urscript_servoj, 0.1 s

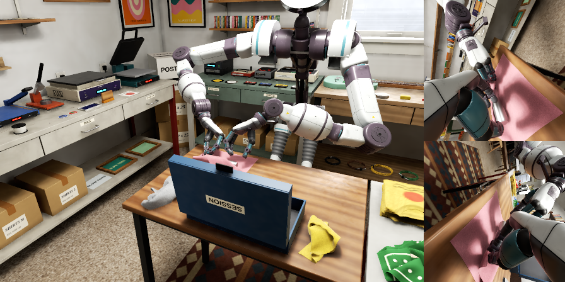R joints 55 79 -66 123 58 -11 -55, 578 -286 831, 72 0 -69, 0 100 0, 0, tips 21 46 154, 31 63 155, 6 58 153. L joints 61 25 -63 120 28 -65 -26, 580 -136 864, 58 0 -82, 1 100 1, 46, tips 21 -25 153, 31 -92 155, 6 -90 154. Torso joints 475. Base. Camera 1655 294 1456, -80 -42 -42, -45 89 -2
servoj([0.9558, 1.3830, -1.1494, 2.1491, 1.0087, -0.1994, -0.9680]) # right
rq_move(255) # right
set_thumb([0.021, 0.046, 0.154]) # right
set_index([0.031, 0.063, 0.155]) # right
set_middle([0.006, 0.058, 0.153]) # right
servoj([1.0578, 0.4358, -1.1082, 2.1027, 0.4870, -1.1262, -0.4463]) # left
rq_move(156) # left
set_thumb([0.021, -0.025, 0.153]) # left
set_index([0.031, -0.092, 0.155]) # left
set_middle([0.006, -0.090, 0.154]) # left
set_torso([0.475])
set_base([0.000, 0.000, 0.0000])

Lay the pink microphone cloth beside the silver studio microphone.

servoj([0.9573, 1.3825, -1.1508, 2.1486, 1.0122, -0.1996, -0.9709]) # right
set_thumb([0.023, 0.071, 0.146]) # right
set_index([0.029, 0.048, 0.149]) # right
set_middle([0.006, 0.055, 0.152]) # right
servoj([1.1315, 0.3955, -1.0681, 2.0062, 0.7030, -1.1790, -0.4591]) # left
rq_move(150) # left
set_thumb([0.021, -0.023, 0.152]) # left
set_index([0.031, -0.093, 0.154]) # left
set_middle([0.006, -0.092, 0.154]) # left
